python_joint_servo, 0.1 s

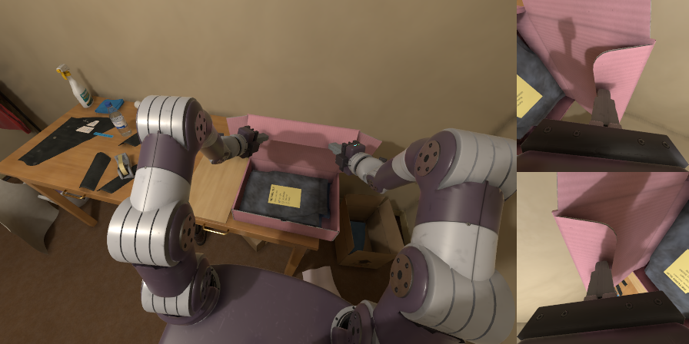R joints 4 22 26 105 -48 -48 -68, 593 -104 346, 79 50 -36, -31 -18 -93, 0. L joints 9 14 37 100 -51 -47 -66, 583 146 343, 81 -45 -38, 33 -18 93, 0. Torso joints 761. Base. Head 14 52. Camera 16 20 870, 60 15 -78, 25 -97 0
right.servo_j([0.075, 0.385, 0.452, 1.825, -0.836, -0.843, -1.185])
right.gripper.move(0.000)
left.servo_j([0.161, 0.247, 0.654, 1.743, -0.889, -0.825, -1.158])
left.gripper.move(0.000)
torso.move(0.761)
base.move(0.000, 0.000, 0.000)
head.move(0.251, 0.900)

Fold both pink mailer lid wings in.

right.servo_j([0.166, 0.387, 0.461, 1.837, -0.901, -0.873, -1.178])
left.servo_j([0.260, 0.250, 0.657, 1.756, -0.962, -0.864, -1.148])
